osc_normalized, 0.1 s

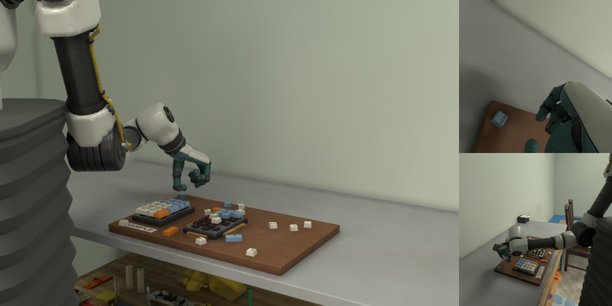R 518 -320 49, 1 -1 -100, 68 -73 1, 14, tips 18 26 107, 17 67 108, 7 43 74, -10 40 66, -21 39 59. Base. Camera -940 -506 485, 97 6 -22, 6 -100 -1

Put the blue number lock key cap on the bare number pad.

[0.035, 0.029, -0.027, 0.000, 0.000, -0.017, 0.71, 0.000, 0.000, 0.000, 0.000, 0.000, 0.000, 0.000, 0.000, 0.000, 0.000, 0.000, 0.000, 0.000, 0.000, 0.000, 0.000, 0.000, 0.000]
